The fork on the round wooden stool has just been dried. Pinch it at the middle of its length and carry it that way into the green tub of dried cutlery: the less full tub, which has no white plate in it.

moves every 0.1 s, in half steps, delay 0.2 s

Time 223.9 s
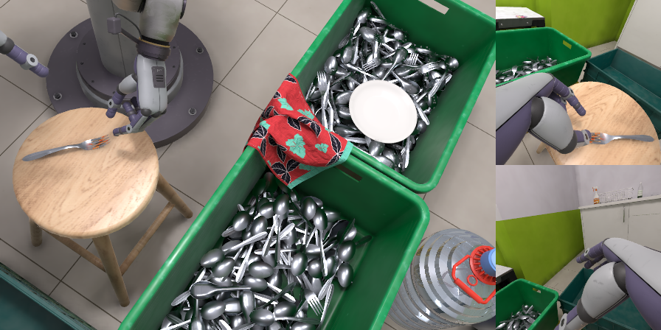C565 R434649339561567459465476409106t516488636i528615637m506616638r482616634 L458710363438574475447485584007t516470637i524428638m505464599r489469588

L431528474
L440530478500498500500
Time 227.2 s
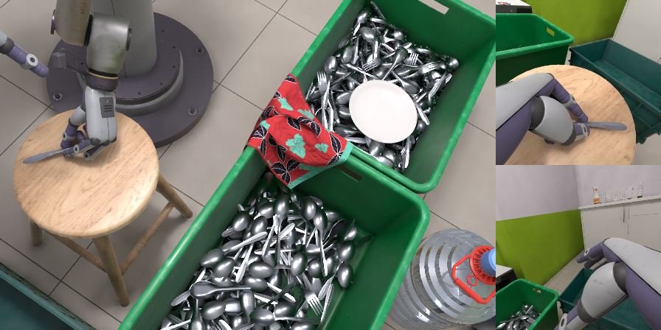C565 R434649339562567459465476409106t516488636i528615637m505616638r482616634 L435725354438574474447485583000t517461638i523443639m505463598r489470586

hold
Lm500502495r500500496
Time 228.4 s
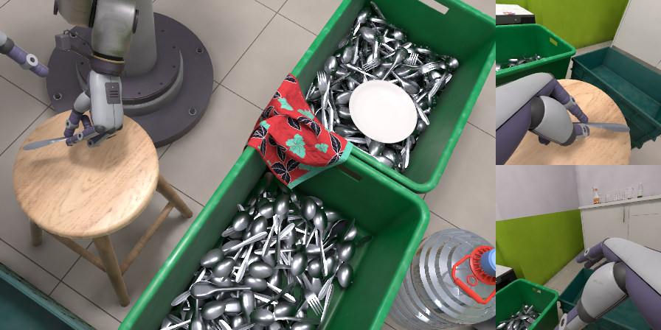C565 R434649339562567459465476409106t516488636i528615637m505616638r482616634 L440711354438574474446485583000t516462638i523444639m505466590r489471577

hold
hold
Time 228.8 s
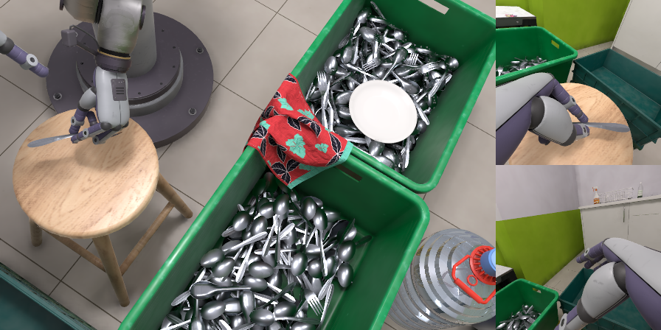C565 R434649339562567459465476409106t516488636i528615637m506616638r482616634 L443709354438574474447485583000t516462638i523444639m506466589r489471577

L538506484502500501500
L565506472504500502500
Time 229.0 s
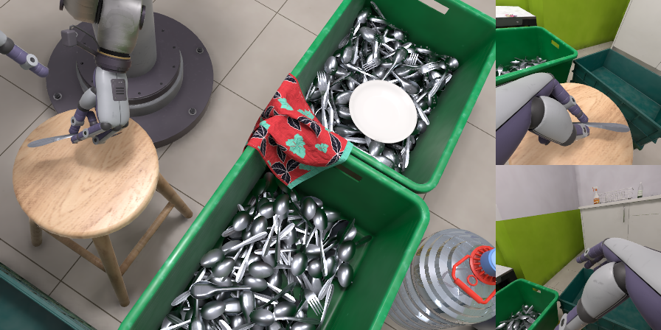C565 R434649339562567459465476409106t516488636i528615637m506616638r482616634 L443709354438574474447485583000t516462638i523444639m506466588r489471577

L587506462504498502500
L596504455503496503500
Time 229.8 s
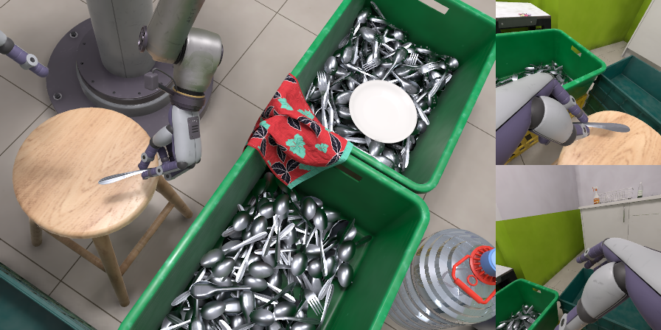C565 R434649339562567459465476409106t516488636i528615637m506616638r482616634 L480710338437573475444480580000t516462638i523444639m505467588r489471577

L602500467501496498500
L603502471502496496500
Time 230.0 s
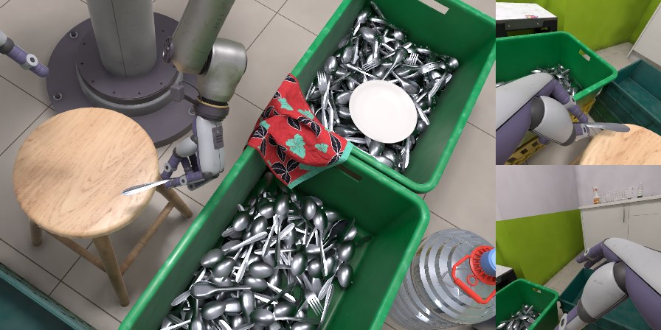C565 R434649339562567459465476409106t516488636i528615637m506616638r482616634 L491709333437573474442479579000t516462638i523444639m505467588r489471577

L605506475502496495500
L606514479505496494500
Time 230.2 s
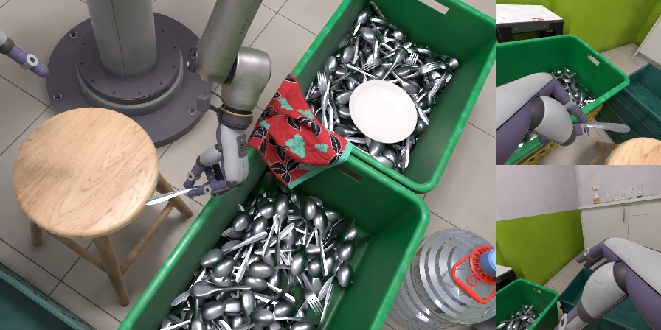C565 R434649339562567459465476409106t516488636i528615637m506616638r482616634 L503710329438574474441479578000t516462638i523444639m505467588r489471577

L605522485505496494500
L602532493504496491500
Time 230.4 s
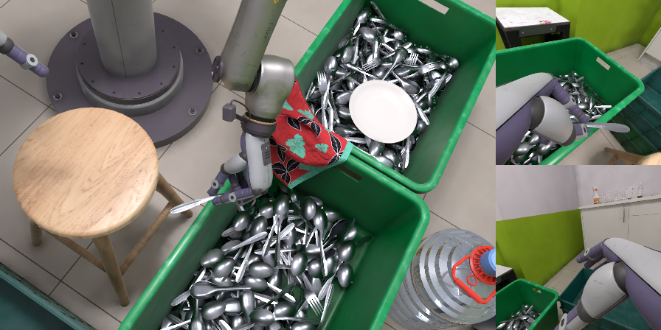C565 R434649339562567459465476409106t516488636i528615637m505616638r482616634 L514711327440575474440479577000t516462638i523444639m506467588r489471577

L597546499508498488500
L586560508508500486500
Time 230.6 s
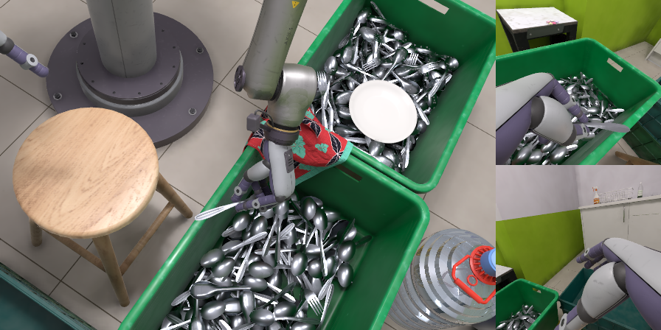C565 R434649339562567459465476409106t516488636i528615637m506616638r482616634 L526714326442577475438479576000t516461638i523444639m506467588r489471577

L573572517509502484500
L558584528512502483500
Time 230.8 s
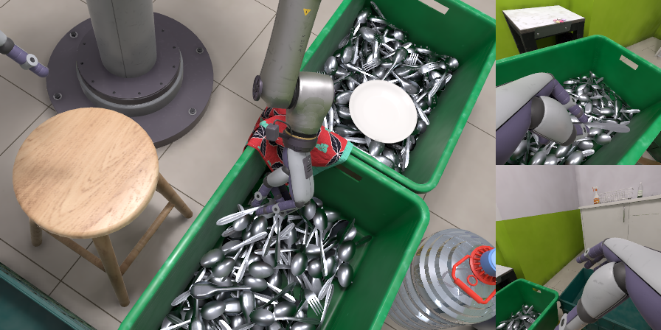C565 R434649339562567459465476409106t516488636i528615637m506616638r482616634 L536719326446581477437479575000t516461638i523444639m505467587r489471577

L544590533512504483500
L529592537512504483500
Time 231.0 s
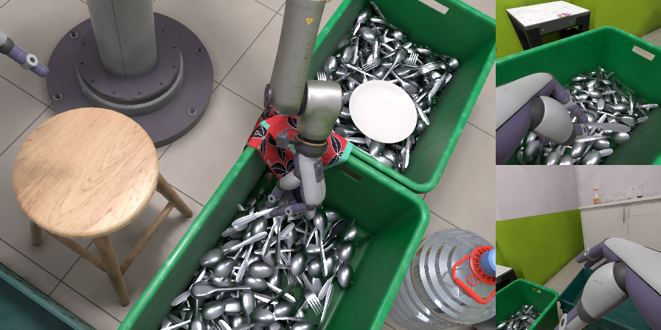C565 R434649339562567459465476409106t516488636i528615637m505616638r482616634 L544728329450585481437480575000t516461638i523444639m505467587r489471577

L520588539511504485500
L512576538508504486500
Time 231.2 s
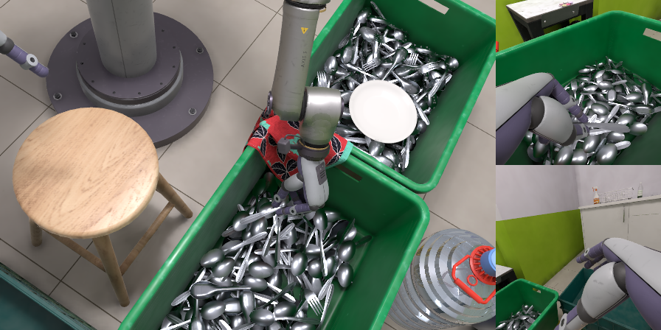C565 R434649339562567459465476409106t516488636i528615637m506616638r482616634 L548738333455588486437480575000t516461638i523444639m505467587r489471577

L508566536508504486500
L505548528508502488500
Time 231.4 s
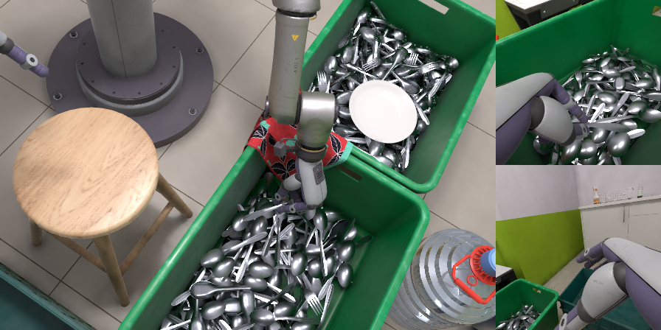C565 R434649339562567459465476409106t516488636i528615637m506616638r482616634 L550747338460591491437480575000t516461638i523444639m506467587r489471577

L502538525506502492500
L503526517505500494500
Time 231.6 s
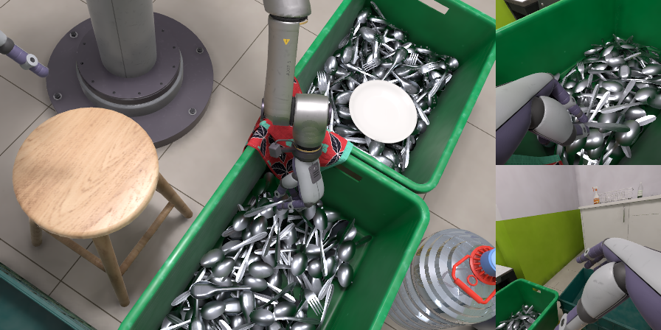C565 R434649339562567459465476409106t516488636i528615637m505616638r482616634 L551753342464593494437481576000t516461638i523444639m505467587r489471577

L501516512
L500508504501500498500
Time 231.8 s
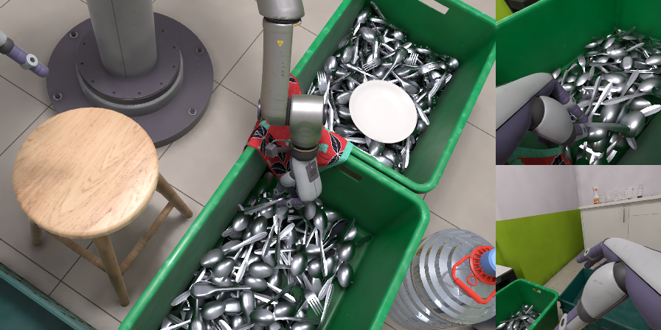C565 R434649339562567459465476409106t516488636i528615637m506616638r482616634 L551757345466594496437481576000t516461638i523444639m506467587r489471577

hold
hold
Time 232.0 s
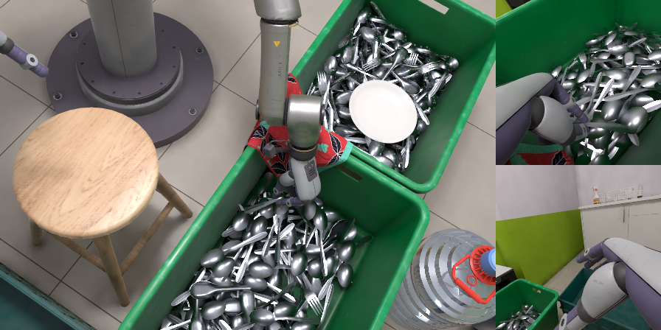C565 R434649339562567459465476409106t516488636i528615637m506616638r482616634 L551758346467594497437481575000t516461638i523444639m505467587r489471577

hold
Lt501494498i500503499
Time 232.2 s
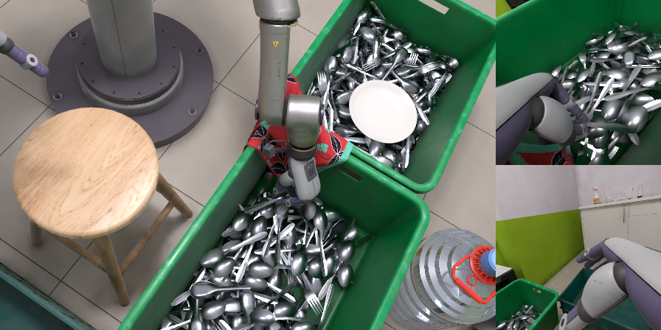C565 R434649339562567459465476409106t516488636i528615637m505616638r482616634 L551758346468595497437481575000t516461638i523444639m506467587r489471577

L500498500t500498500i500501500
Lt500501500i500499500
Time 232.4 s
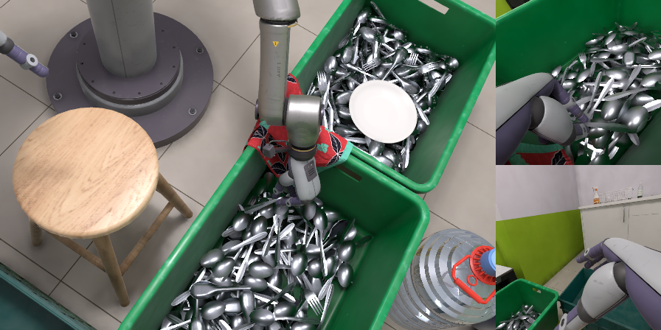C565 R434649339562567459465476409106t516488636i528615637m505616638r482616634 L551758346468595497437481575000t516461638i523443639m506467587r489471577

Lt500502500
L502498501t500502500i500499500
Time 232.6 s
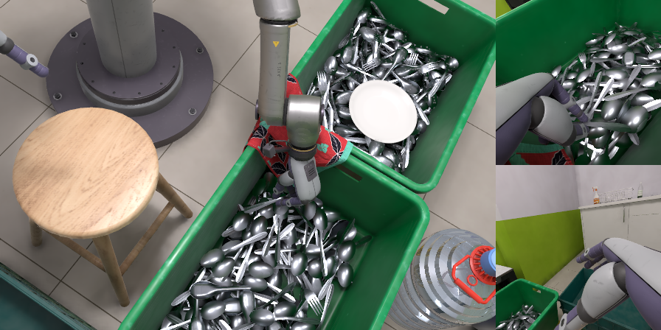C565 R434649339562567459465476409106t516488636i528615637m506616638r482616634 L551758346468595497437481575000t517462638i523442639m506467587r489471577

L500494500t500502500i500498500
L500490496499502502500t500504500i501493500m500499502r500500502
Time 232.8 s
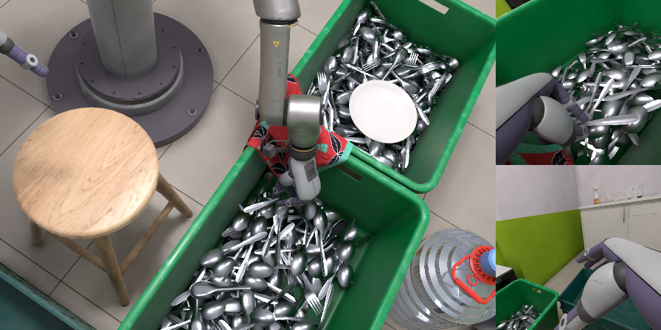C565 R434649339562567459465476409106t516488636i528615637m505616638r482616634 L551758346468595497437481575000t517463638i523442639m506467587r489471577

L499484493497502503500t500508499i502484501m500499504r500499506
L500472489495504506500t500512499i502484499m500497506r500499508
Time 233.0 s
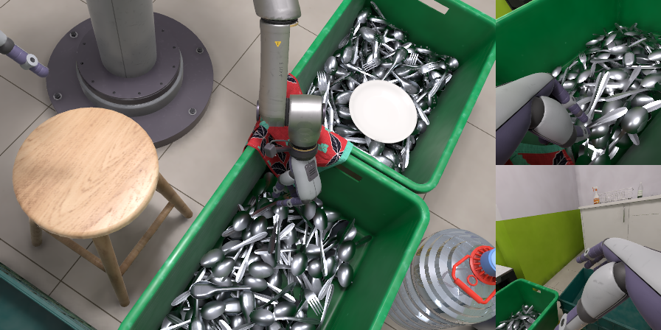C565 R434649339562567459465476409106t516488636i528615637m505616638r482616634 L551757346467594497437481575000t517465638i523441639m505467587r489471577

L502456486494506508500t500514499i502485499m500498508r500499508
L506434485495506511500t500509500m500498507r500499505
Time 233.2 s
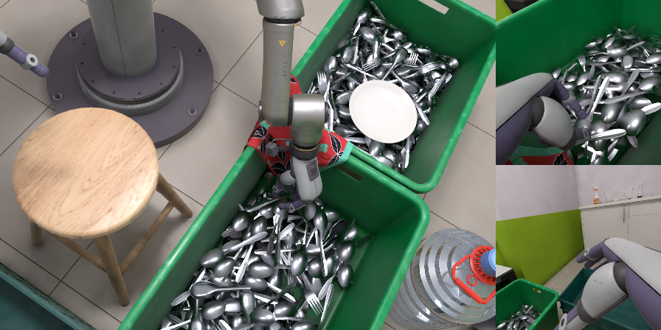C565 R434649339562567459465476409106t516488636i528615637m505616638r482616634 L551755345466594496438481576004t517469637i524431640m505466590r489471581

L508414488496508514500t500503500m500499505r500499503
L508400492497506512500
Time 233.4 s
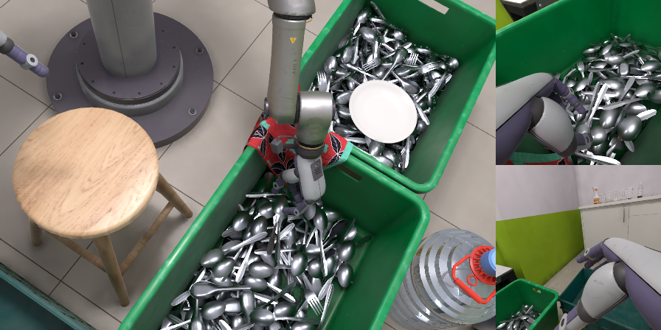C565 R434649339562567459465476409106t516488636i528615637m505616638r482616634 L552750343462593494441481578017t517478637i525423639m506465595r489470586

L507396499500504511500
L504390500503504508500m500500501r500500501
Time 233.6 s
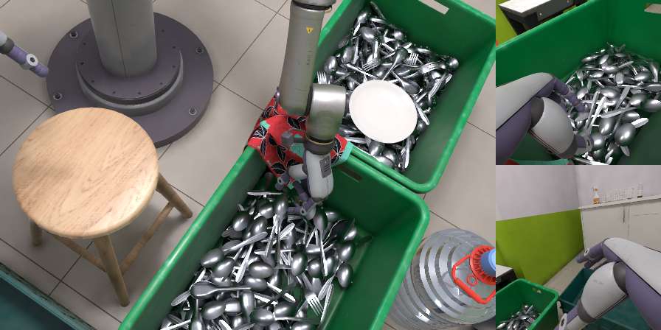C565 R434649339562567459465476409106t516488636i528615637m505616638r482616634 L553740341458591494444479580021t517479637i525420638m506464597r489469587

L503394503506504507500
L500398504505502504500
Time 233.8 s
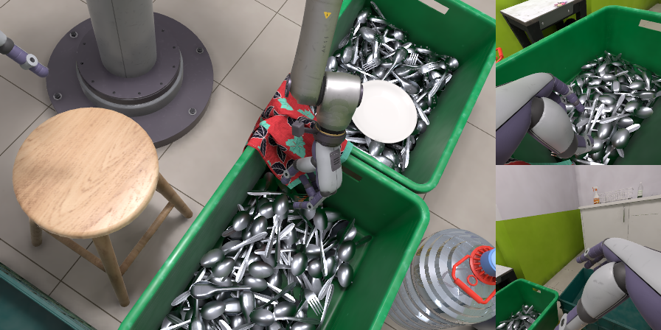C565 R434649339562567459465476409106t516488636i528615637m505616638r482616634 L554729341455589494445478581020t517479637i525420638m505464598r489469588

L499410508505502502500
L495434506
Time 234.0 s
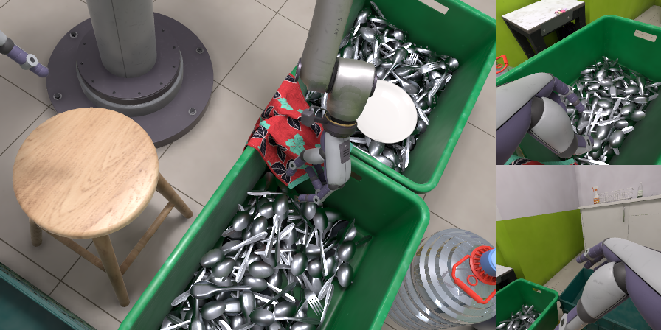C565 R434649339562567459465476409106t516488636i528615637m505616638r482616634 L554717341454589496446475581020t517479637i525420638m505464599r489469588

L498456505
L498480505
